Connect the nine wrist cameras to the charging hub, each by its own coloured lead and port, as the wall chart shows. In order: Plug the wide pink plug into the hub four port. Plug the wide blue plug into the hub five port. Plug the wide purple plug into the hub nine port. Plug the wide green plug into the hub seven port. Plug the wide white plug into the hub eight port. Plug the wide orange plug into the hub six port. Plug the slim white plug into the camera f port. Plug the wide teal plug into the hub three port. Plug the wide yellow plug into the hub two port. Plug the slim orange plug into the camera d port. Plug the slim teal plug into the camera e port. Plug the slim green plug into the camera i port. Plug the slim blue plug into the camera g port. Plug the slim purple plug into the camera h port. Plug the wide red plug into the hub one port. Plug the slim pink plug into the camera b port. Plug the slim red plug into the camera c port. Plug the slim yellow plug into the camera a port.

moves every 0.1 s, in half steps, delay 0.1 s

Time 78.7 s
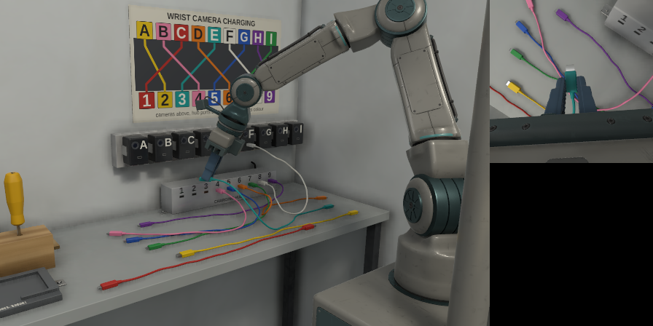C512 R477564517460591513532500595015e578475488

R505522599502538501500
R510546588502538501500
R513566579502538501500
R514576568502536501500e461526526
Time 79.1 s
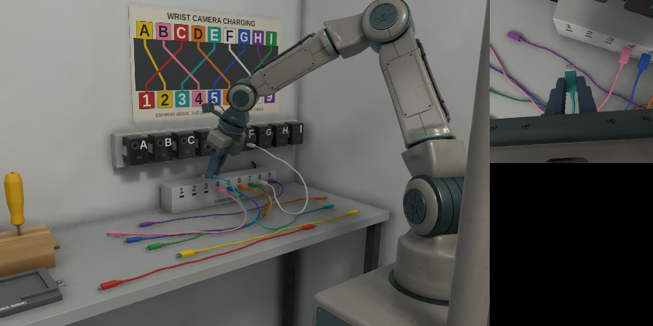C512 R479573536466591523557500582015e572479493

R514576562502534501500
R509562550502530501500
R498540537500526500500
R491520524500520500500
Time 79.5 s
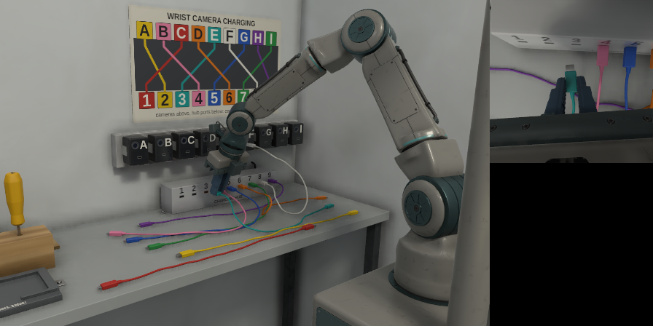C512 R480586547472591531574500568015e564484498

R489508518502514501500
R493504509502510501500
hold
R500500500
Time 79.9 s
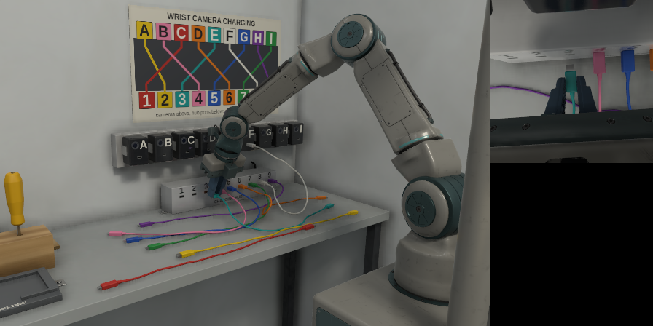C512 R478588549475591533579500562015e560485498

hold
hold
R494498507499502502500
R490498514499504502500
R487500517
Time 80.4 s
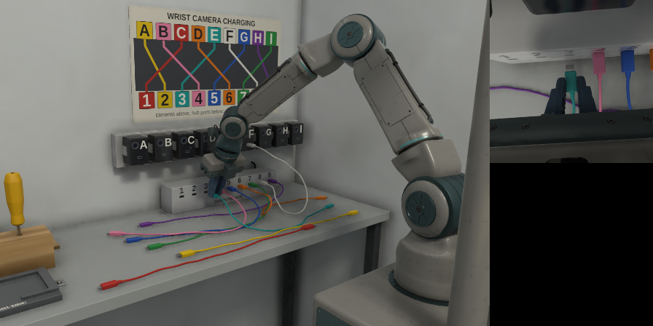C512 R478587550474591533579500561015e560486498

R487500515
R487498515
R487498515
R484500518
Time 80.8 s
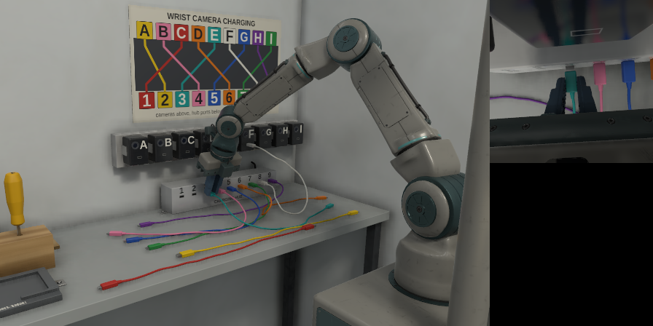C512 R476588553475591533580500560015e558488501

R483500522
R484500520
R488500513
R494500507
